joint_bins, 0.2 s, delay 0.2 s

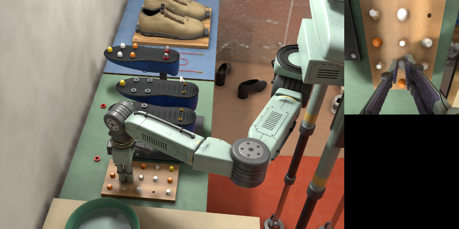R joints -73 94 90 98 -94 -89 -26, 705 214 796, 0 0 -100, -1 100 0, 14. Torso joints 600. Base. Camera 467 1027 1869, 9 -71 -70, -99 -12 0

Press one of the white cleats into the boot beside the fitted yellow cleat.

128 131 125 128 124 125 128 0 128 128 128 128
